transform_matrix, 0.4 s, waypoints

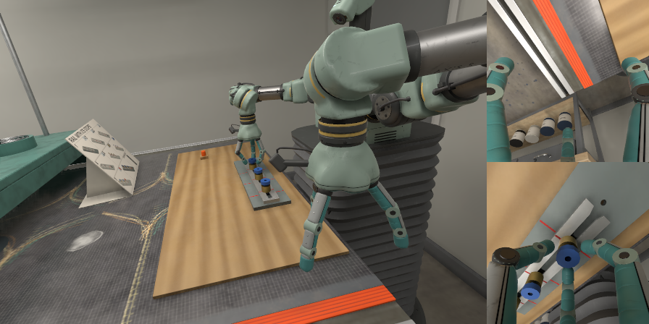R 353 -174 72, 0 0 -100, -99 -17 0, 41, tips 0 -29 146, 24 14 147, -24 14 147. L 345 463 175, 0 0 -100, 0 -100 0, 142, tips 0 82 147, 71 -41 147, -71 -41 147. Base. Camera 522 763 436, -13 -92 -36, -98 18 -12
right matrix: 0.171 -0.985 -0.001 0.353 -0.985 -0.171 -0.003 -0.174 0.003 0.001 -1.000 0.072; gripper: 0.041; thumb: 0.000 -0.029 0.146; index: 0.024 0.014 0.147; middle: -0.024 0.014 0.147
left matrix: 1.000 0.000 0.000 0.345 0.000 -1.000 0.002 0.463 0.000 -0.002 -1.000 0.175; gripper: 0.142; thumb: 0.000 0.082 0.147; index: 0.071 -0.041 0.147; middle: -0.071 -0.041 0.147
base: 0.000 0.000 0.000

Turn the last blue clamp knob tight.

right matrix: 0.931 -0.366 0.000 0.353 -0.366 -0.931 -0.004 -0.173 0.002 0.004 -1.000 0.073; thumb: 0.000 -0.028 0.146
